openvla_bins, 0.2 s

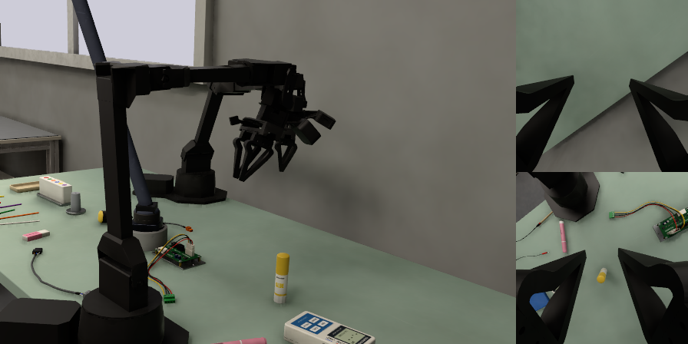R -29 4 1039, -36 93 0, -31 -12 94, 38. L 62 -20 1379, -10 96 25, 2 -25 97, 66. Camera 483, 6 -97 -22

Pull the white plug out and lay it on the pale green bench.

115 136 162 122 108 140 148 135 118 142 127 128 128 255
